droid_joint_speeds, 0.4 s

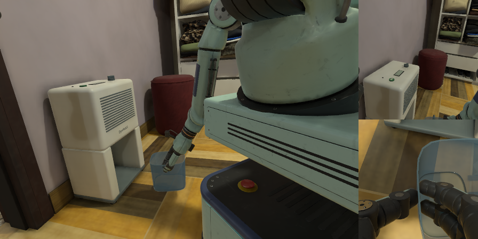R joints -36 93 -18 88 144 27 -85, 571 181 130, 32 43 -84, 80 -59 0, 0, tips 0 -9 176, 15 9 177, -15 12 178. L joints 82 5 0 126 30 115 -92, 356 498 712, 88 -48 -7, -46 -87 16, 152, tips 0 92 177, 15 -91 178, -15 -91 178. Torso joints 71. Camera -120 468 579, 84 -44 -30, -48 -87 -7

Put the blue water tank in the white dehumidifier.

[-0.51, 0.25, -0.34, -0.19, 0.64, -0.19, 0.79, 1.00, 0.000, -0.003, 0.004, 0.000, 0.000, 0.000, 0.000, -0.002, -0.004, 0.00, 0.04, 0.00, 0.01, 0.01, -0.02, -0.03, 0.00, 0.000, 0.000, 0.000, 0.000, 0.000, 0.000, 0.000, 0.000, 0.000, 0.015]
